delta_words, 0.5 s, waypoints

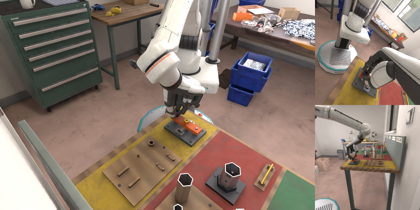R 84 482 546, 0 100 2, 69 -1 72, 20, tips 22 46 176, 34 87 178, 8 87 178, -14 61 79, -31 60 72. Base. Camera 556, 2 64 77, 100 -2 0

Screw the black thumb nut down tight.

R up 4 ccw 10 open 6t500497500i500503500m501504500r500500500l501499500 B500500500
